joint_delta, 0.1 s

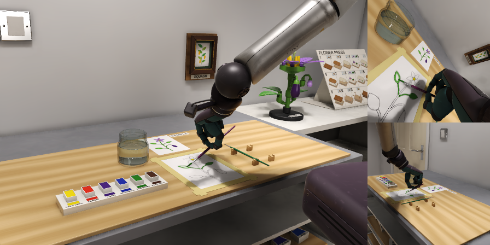R joints 8 49 56 115 71 -55 -90, 488 223 47, 11 -26 -96, 94 34 2, 0, tips 17 37 106, 19 53 109, 7 44 65, -10 42 58, -21 40 53. Torso joints 696. Base. Camera -306 469 359, 94 -20 -28, -19 -98 4

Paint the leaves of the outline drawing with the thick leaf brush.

R488515505482503486491501t500503499i501496498m500500501r500500500l501500500 B500500500
